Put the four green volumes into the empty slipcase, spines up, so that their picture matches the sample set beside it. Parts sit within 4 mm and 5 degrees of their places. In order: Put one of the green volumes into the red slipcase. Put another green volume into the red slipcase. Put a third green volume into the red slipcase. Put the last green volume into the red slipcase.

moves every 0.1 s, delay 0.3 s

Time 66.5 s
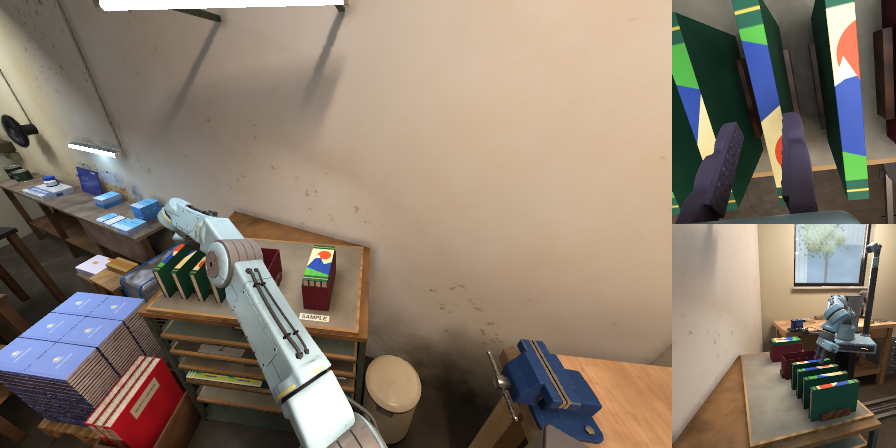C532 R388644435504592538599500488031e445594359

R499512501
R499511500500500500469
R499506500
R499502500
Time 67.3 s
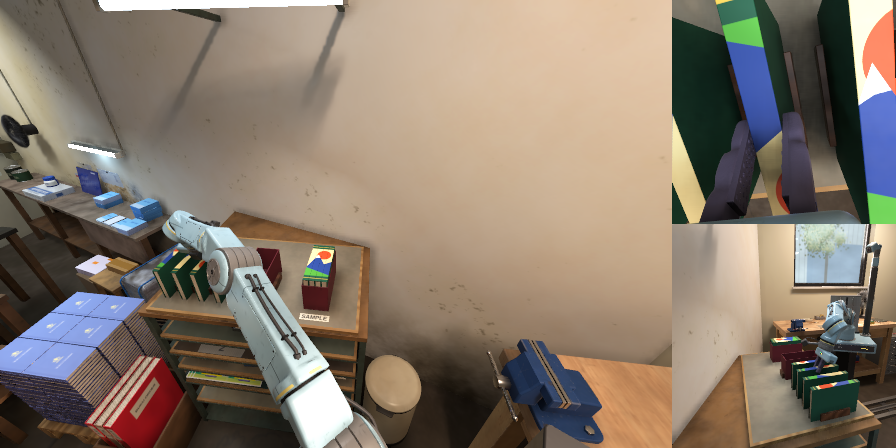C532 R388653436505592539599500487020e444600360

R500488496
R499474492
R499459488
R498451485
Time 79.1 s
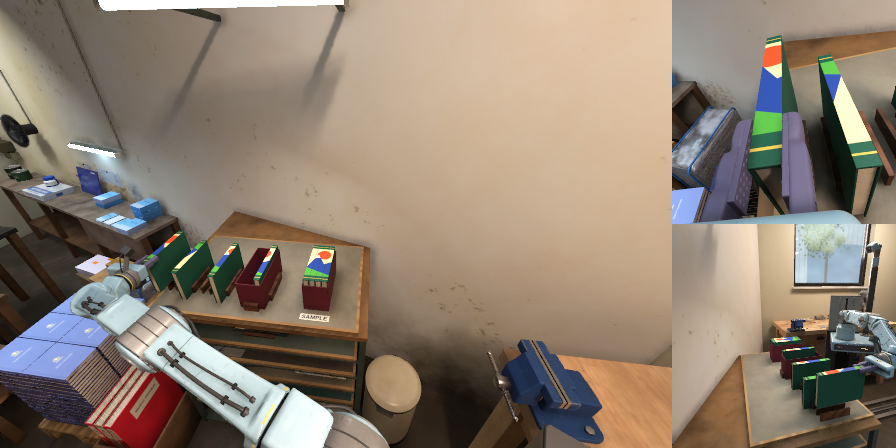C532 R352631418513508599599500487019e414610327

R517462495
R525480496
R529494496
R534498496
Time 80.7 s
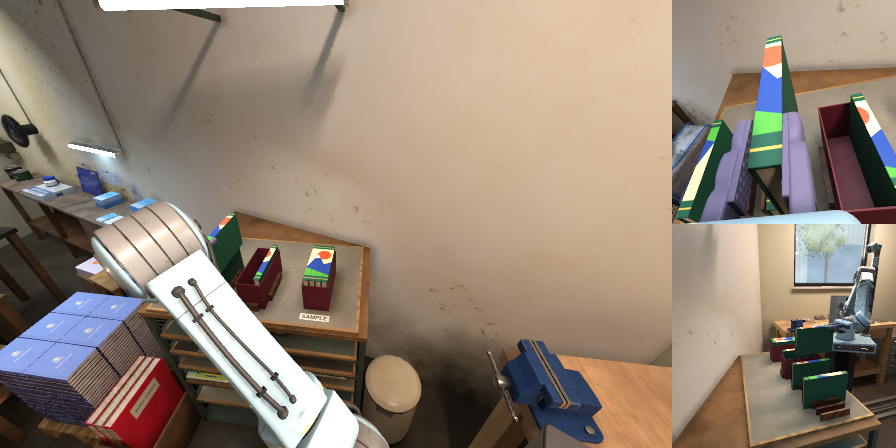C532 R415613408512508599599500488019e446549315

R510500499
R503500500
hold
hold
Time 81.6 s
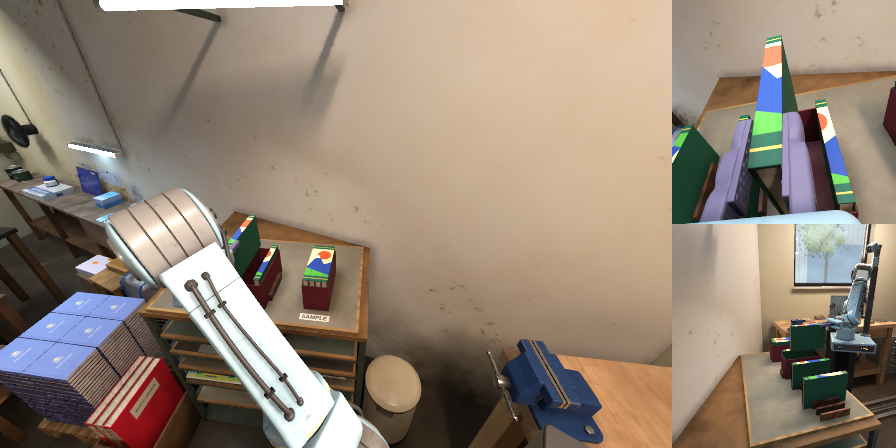C532 R428615407512505599599500488019e449547316

R509509507503500499500e495508508
R504507503e494507505
R501507500502500500500e494506503
R500506497e494505501
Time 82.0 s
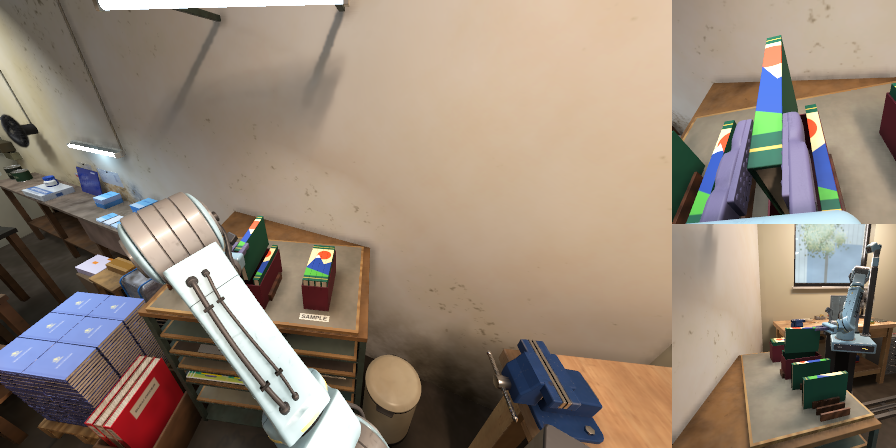C532 R433620411513501599599499487019e447551321

R500506495e495504500
R500506497500500500500e496503501
R500508501499500500500
R500512504498500500500
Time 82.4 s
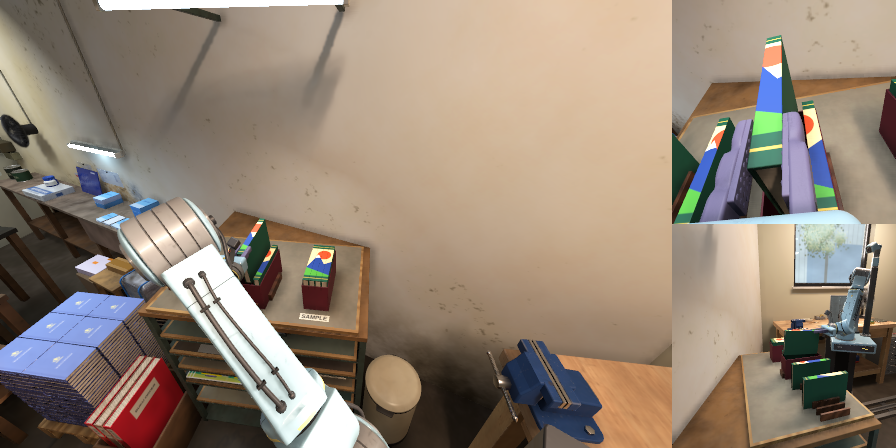C532 R433623410513500599599499487019e445553322

R501517505497500500500
R502523505498500500500
R502526503499500500500
R502523501
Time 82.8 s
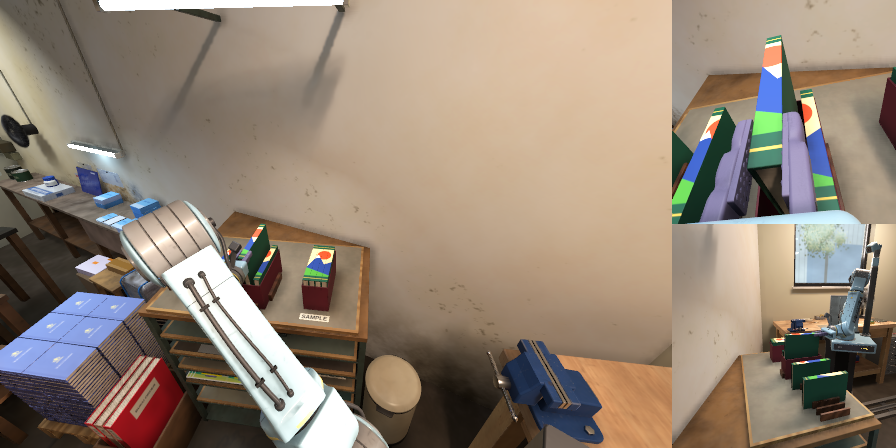C532 R433629412513505599599499487019e444556325

R504518500
R505515500501500499500
R505514500
R504510500
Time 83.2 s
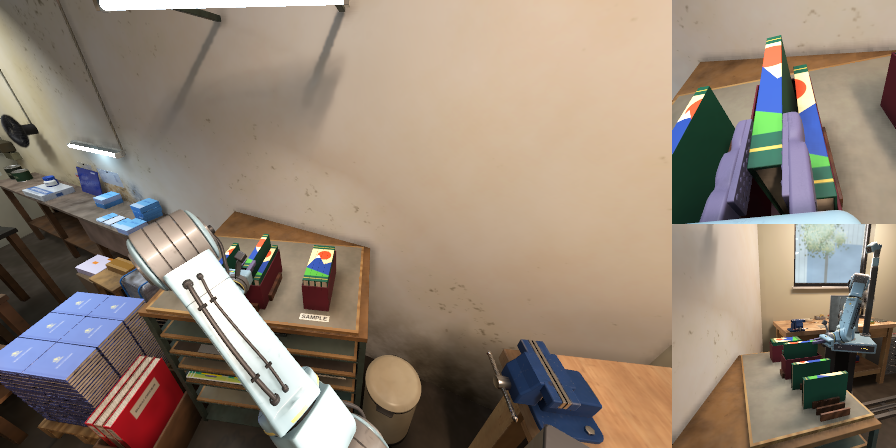C532 R434639413513507599599499487019e439562329

R503508500
hold
hold
R501499499
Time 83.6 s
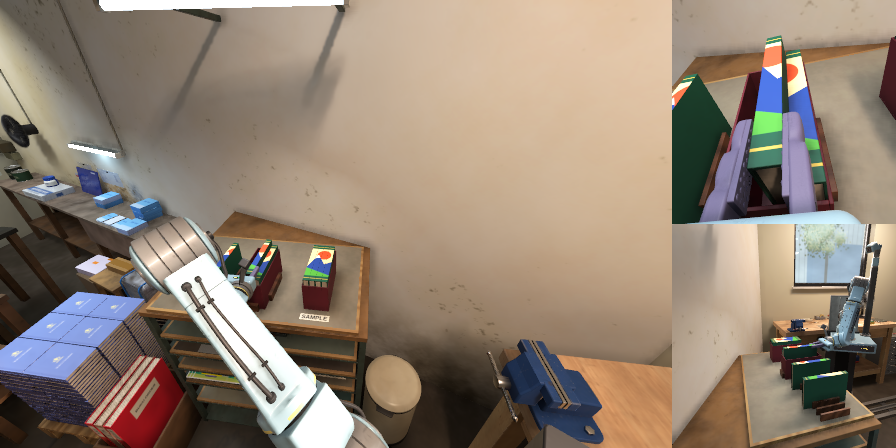C532 R435644413513507599599499487019e438566331

hold
R501500500499500499510
hold
hold
R499500499501500499500
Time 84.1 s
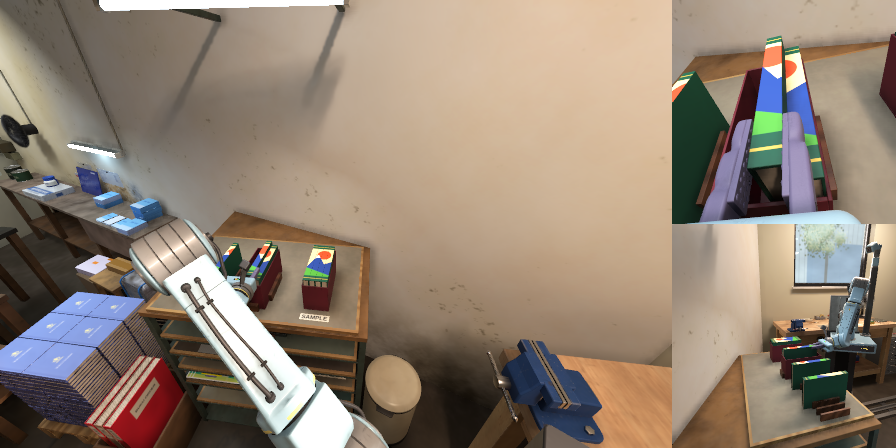C532 R435645413513508599599499487020e437566331

R500498500500500500514
R500490501499500500500
R497483503496500500500
R487487510485501502500e528475501
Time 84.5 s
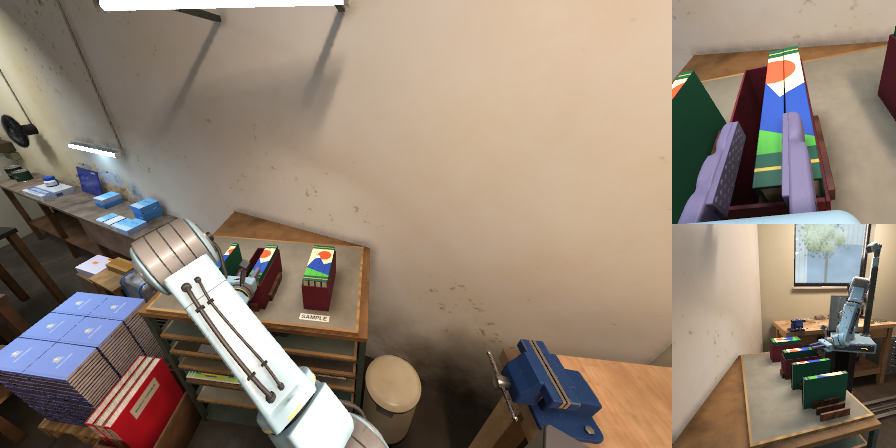C532 R436645413513508599599498487036e437566331

R476494517474501504500e541474514
R472497519472500505500e543481522
R474499516474499504500e534493523
R475501515476499504500e528502525
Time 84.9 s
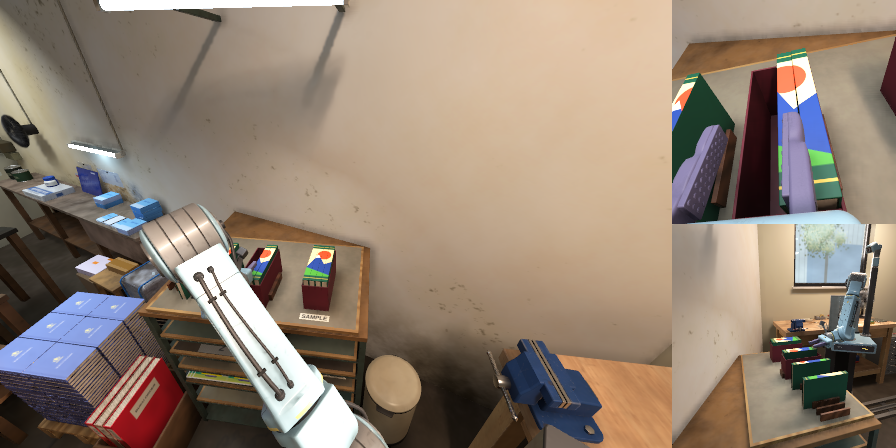C532 R430640417514529595599498486044e449557333

R476502514477500504500e523509528
R477504514477500504500e517515529
R476506514476500503500
R477507513477500503500
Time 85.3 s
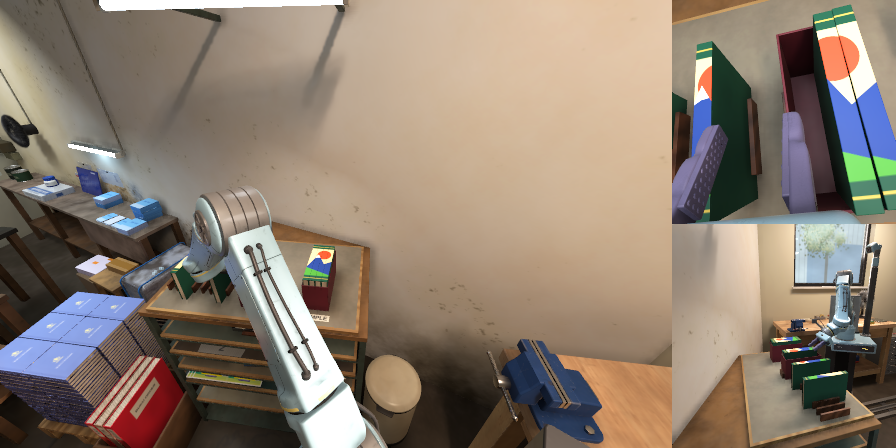C532 R419640424511562578599498487044e461557344

R479506512478499503500
R483505510481499502500
R488503506488500502500
R495502502495500501500
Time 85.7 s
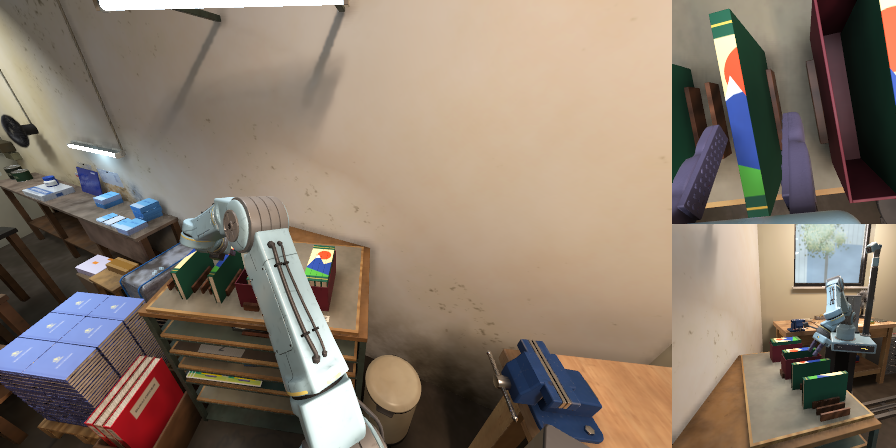C532 R409642430508585552599499487044e463568356

hold
hold
R499501500500500500487
R498505500501500500500
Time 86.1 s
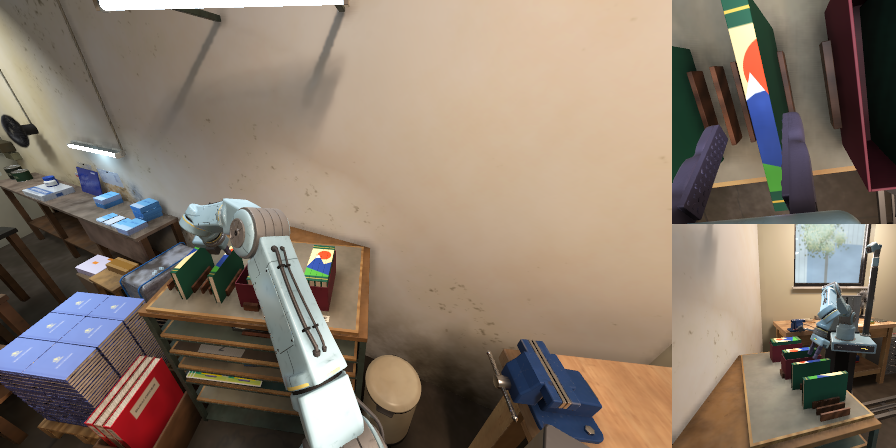C532 R406643431506591541599499487044e462574359

R496511500
R494515500500499500500
R495515501500499501500
R496513501
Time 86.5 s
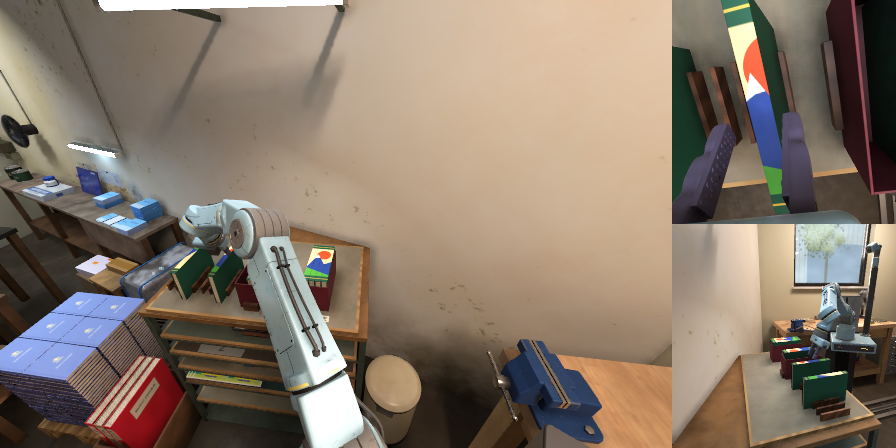C532 R405645431506591542599499487031e461575360

R498511500
hold
hold
R500499500
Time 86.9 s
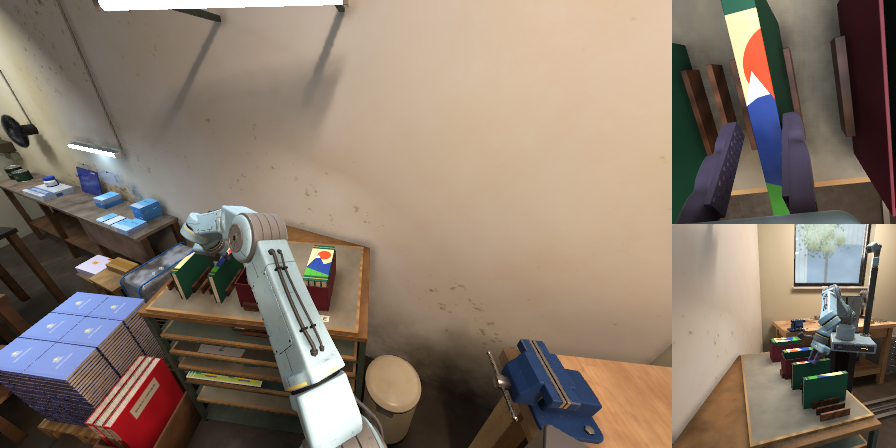C532 R404651432505591542599500488031e460579361

R500500500500500500469
hold
R500500500
hold
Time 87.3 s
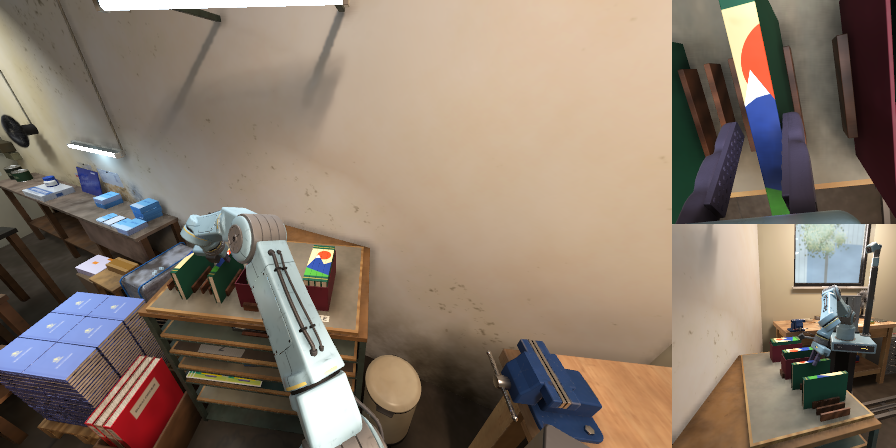C532 R404651432505591542599500488030e460579361

hold
hold
R500495500
R500485500
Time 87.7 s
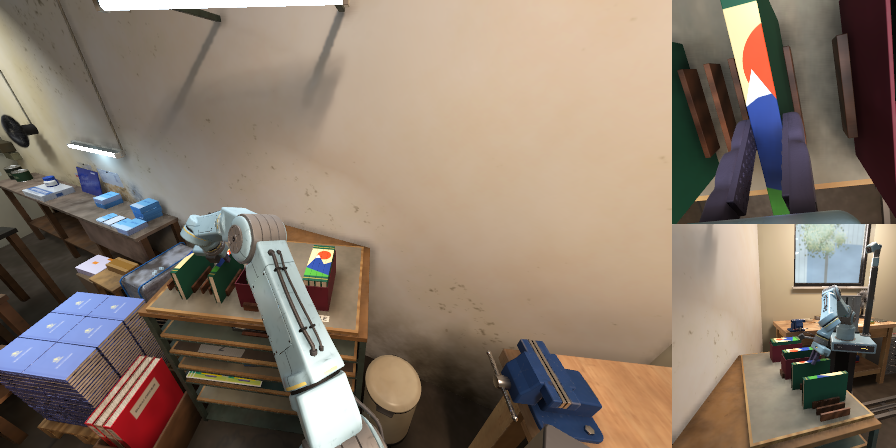C532 R404651432505591542599500488020e460579361

R499470500
R499459499501500500500
R499453500
R500451500
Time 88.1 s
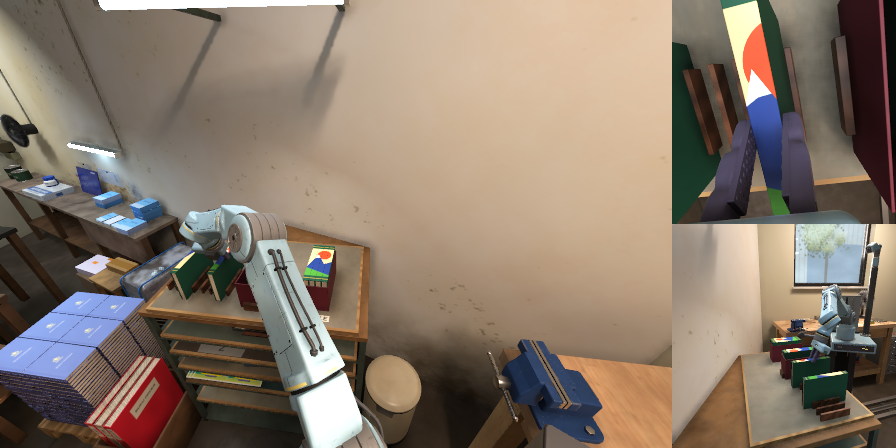C532 R404645432505591542599500488019e460576360

R506455499
R516460498
R528470498
R536485497
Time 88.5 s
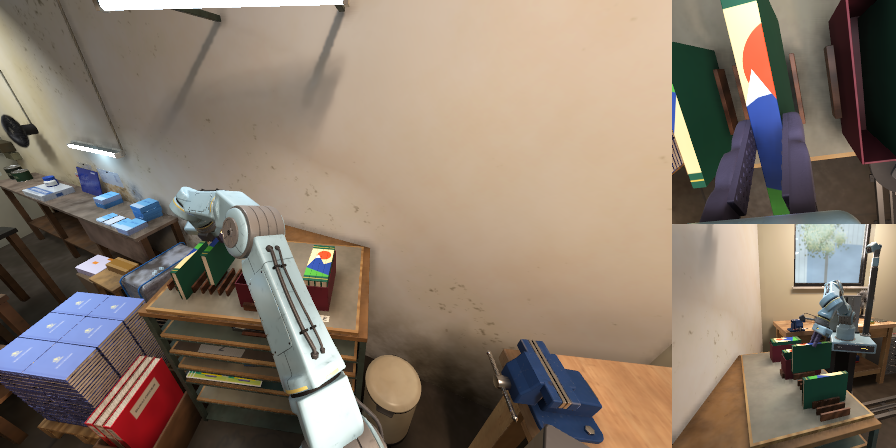C532 R404625431505591542599500488019e461569355

R534496496
R526499497
R514500498
R505500499
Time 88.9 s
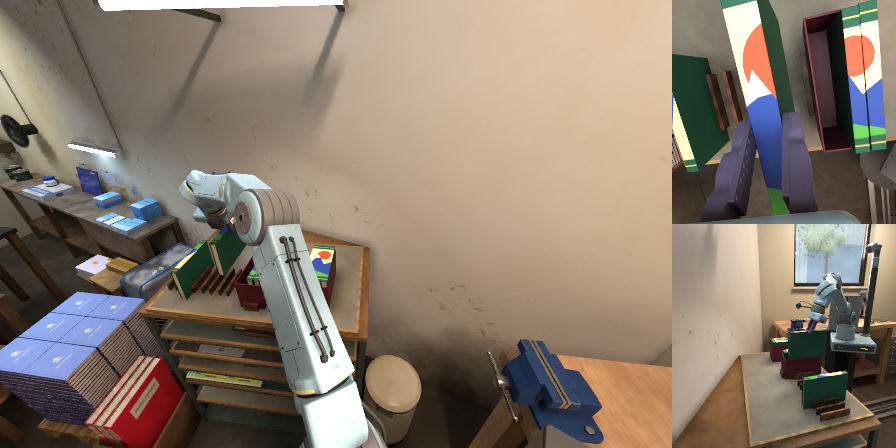C532 R418618430505590543599500488019e472559352

R501499499500501500500
hold
hold
R509502498502500500500
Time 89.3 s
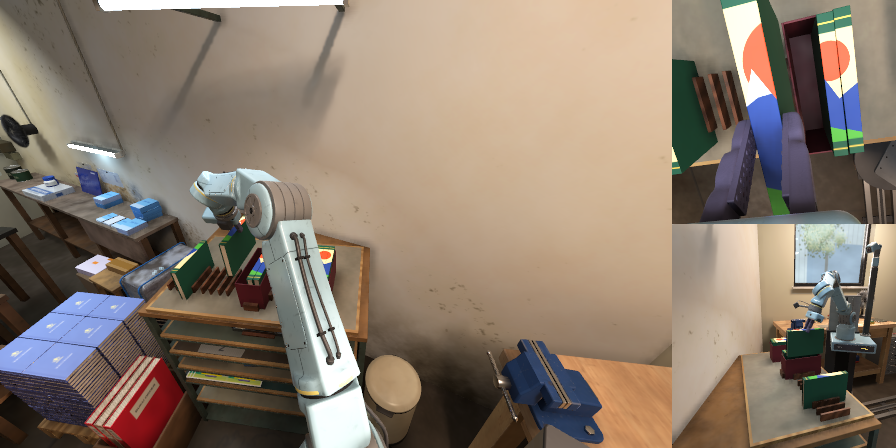C532 R422618429506590542599500488019e475557351

R517504495504500500500
R520504494504500500500
R518504494503500500500
R511506497502501500500
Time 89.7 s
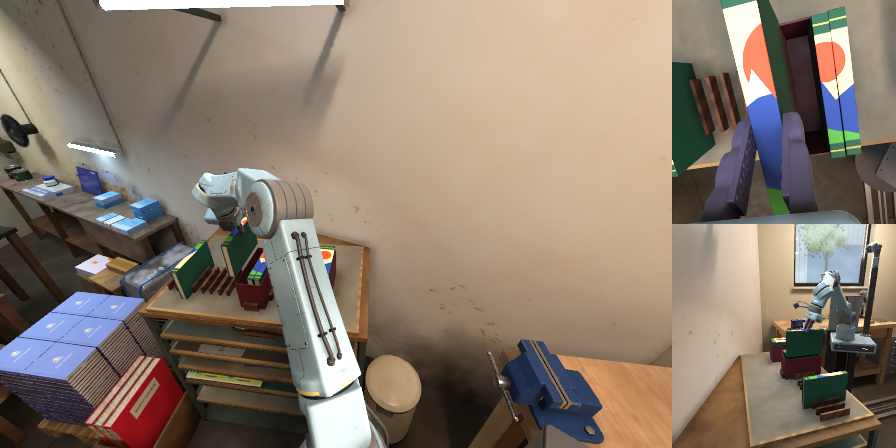C532 R425619428506589545599500487019e477554349

R504506498
R499506497e502501502
R499506495
R500506497
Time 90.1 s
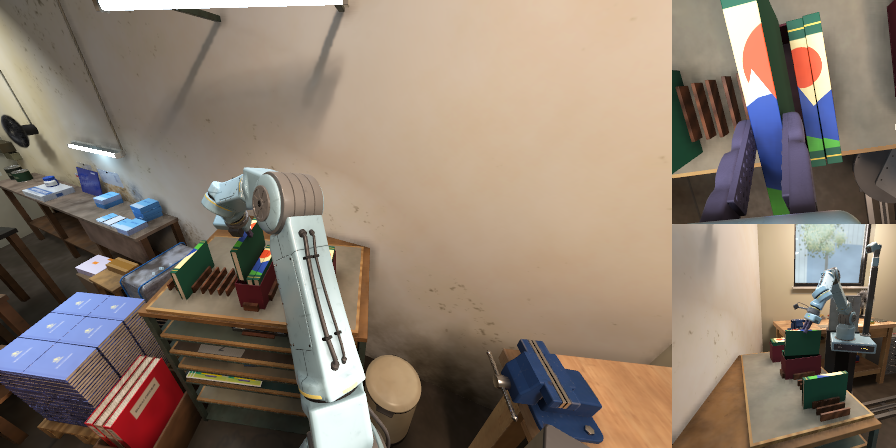C532 R430622427506588548599500487019e480551347

R500508500499499500500
R500513504497499500500
R501518505496500500500
R501524504496500500500
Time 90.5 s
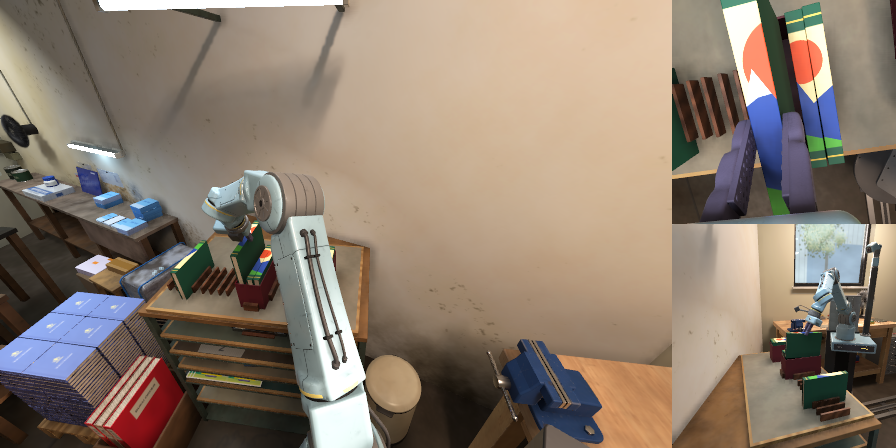C532 R430626426506588547599500487019e481552348

R502527503
R503524501499500500500
R503519499
R504516499
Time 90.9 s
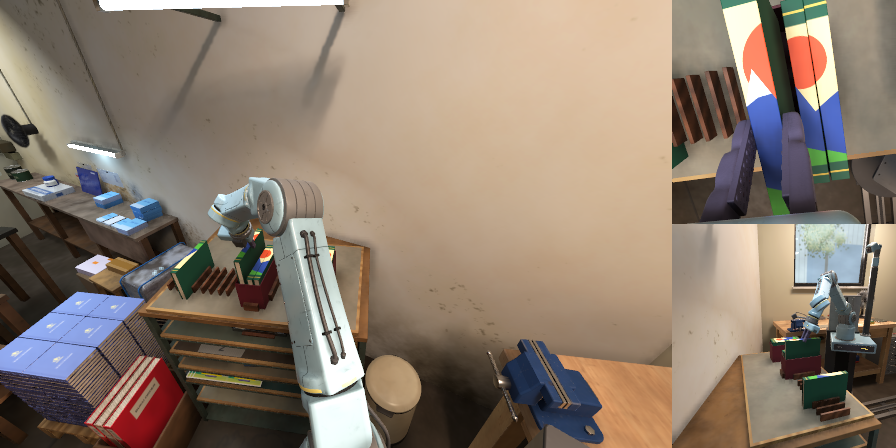C532 R431636428506590543599499488019e480557354

R504514499
R504512499
R502508499
R501503500500500499500
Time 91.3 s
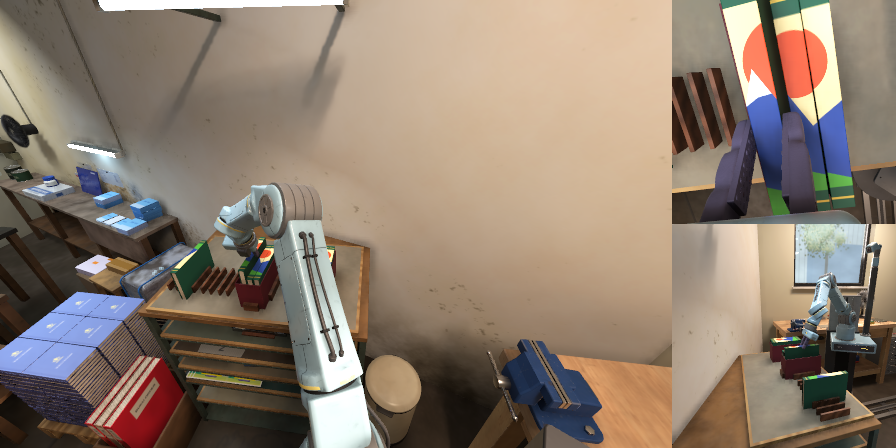C532 R432644428506591542599499487019e479560356

hold
hold
hold
R501500500500501500510
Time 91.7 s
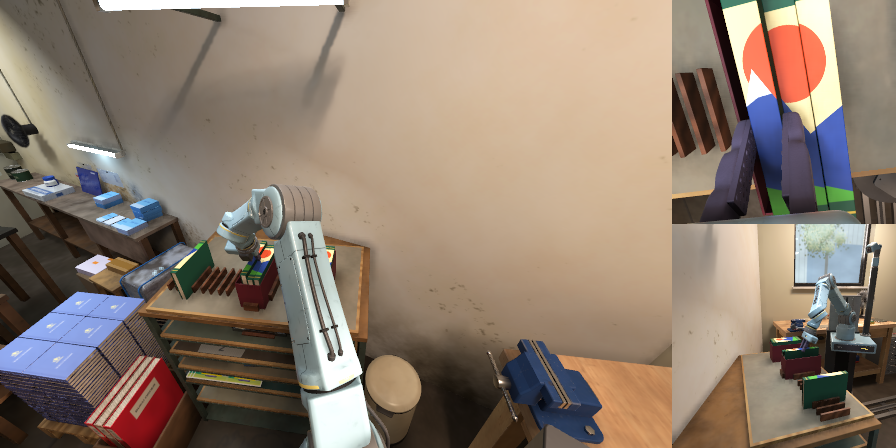C532 R433647428507591542599498488019e479561356

hold
R500500499
hold
R500495500
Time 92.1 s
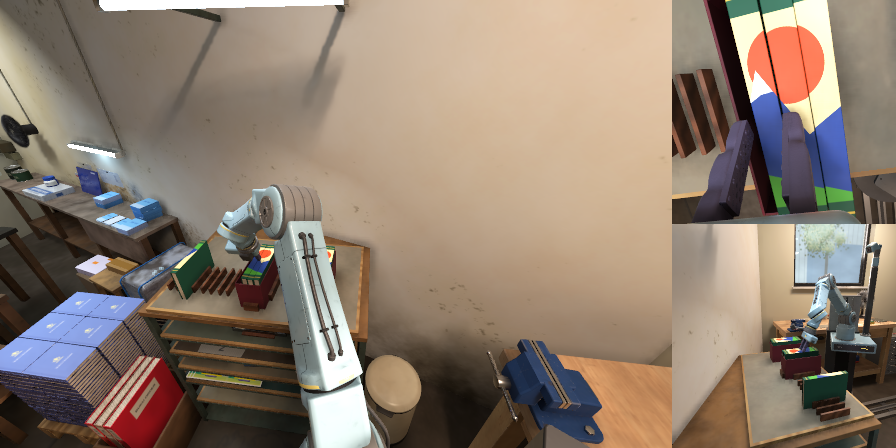C532 R433647428507591542599499487030e479561356

R500485500
R490482500501500500514
R473487500503499499500
R457497501505499499500
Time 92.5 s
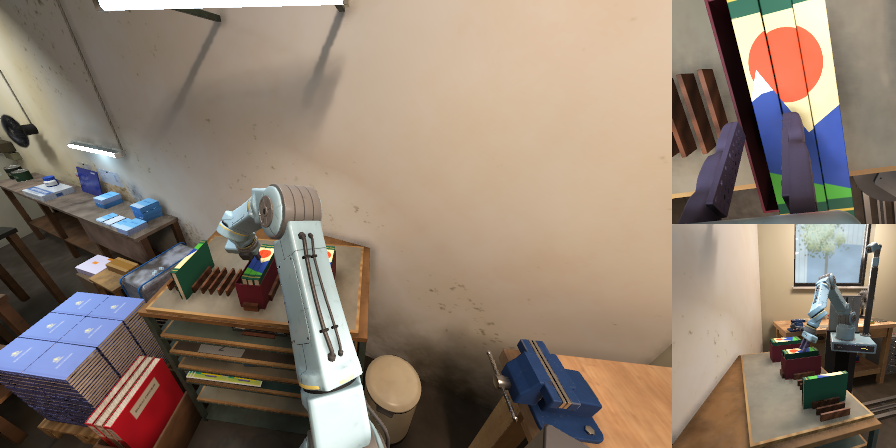C532 R433644428507591542599499487030e480559355

R450502501506500499500
R448503501507500499500e463522500
R446503500507500500500
R448503501507500500500
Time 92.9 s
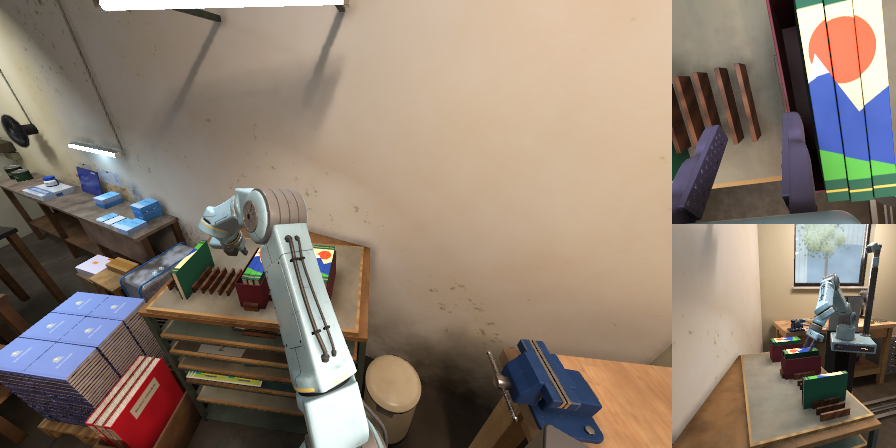C532 R417641428507588548599498487044e468564354

R447503501507499499500
R447504500507499499500
R450504500507500500500
R458502500506500500500
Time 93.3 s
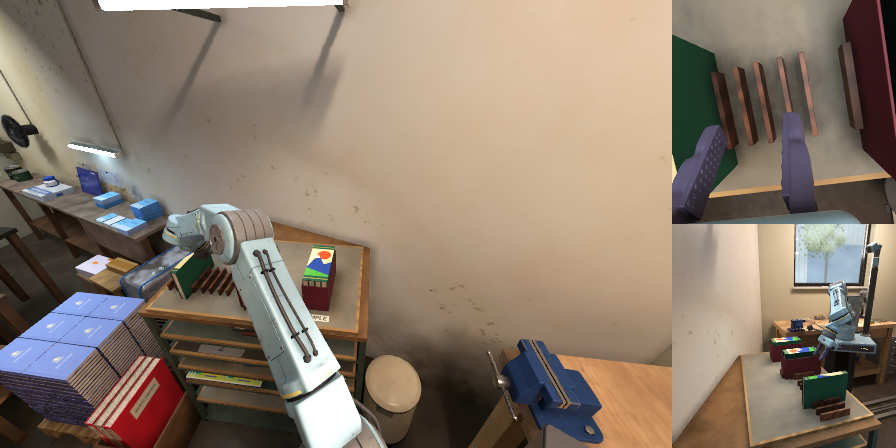C532 R393642429508582556599499487044e450576353

R470502501504499500500
R482501501503499500500
R493500501
hold
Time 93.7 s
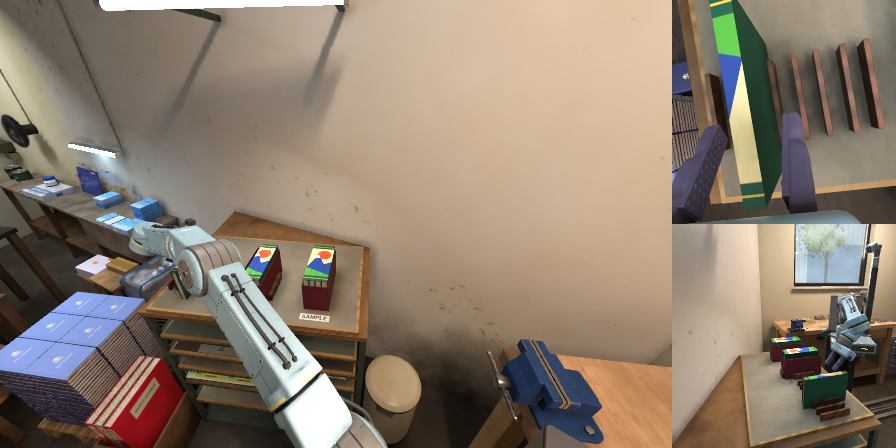C532 R375644429508577563599500487044e435592349

hold
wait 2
R498506501500500500487
R495512502500501500500
R494515502
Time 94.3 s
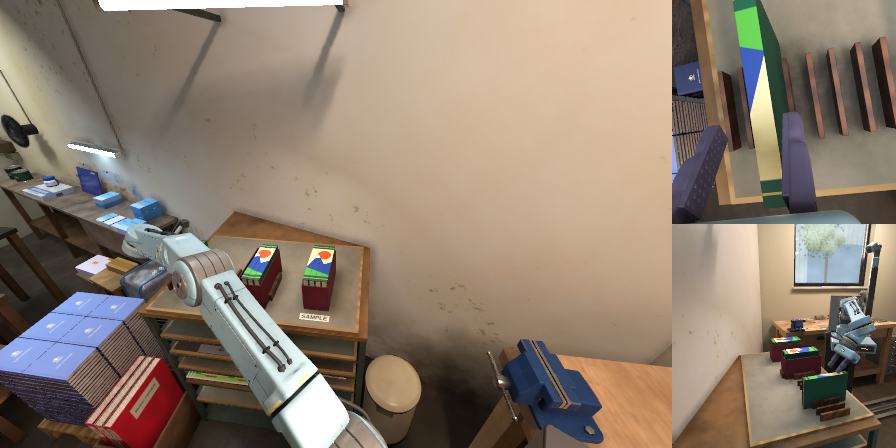C532 R373644429508577564599500488044e433594349

R496515501
R498514500
R498511500500500500469
R498506500
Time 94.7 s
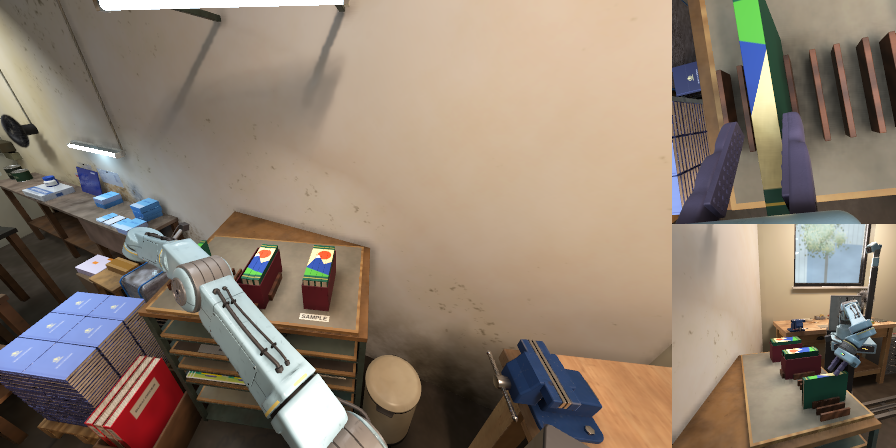C532 R371649430509577564599500487031e431601349

hold
R500501500
R500500500
R500493500
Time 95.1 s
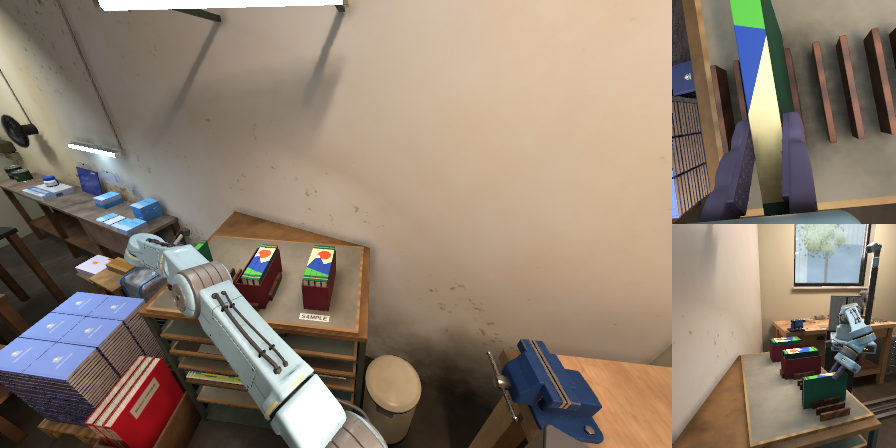C532 R370652430509577564599500487020e430603349

R500484500
R500472501
R501467500
R508473496
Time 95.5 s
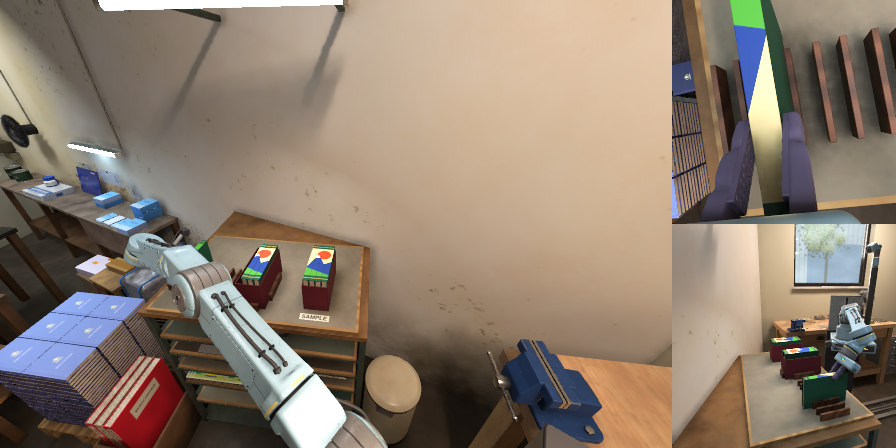C532 R370651430509577563599499487019e430602348

R516480493
R522484491
R526491490e527457501
R532496489
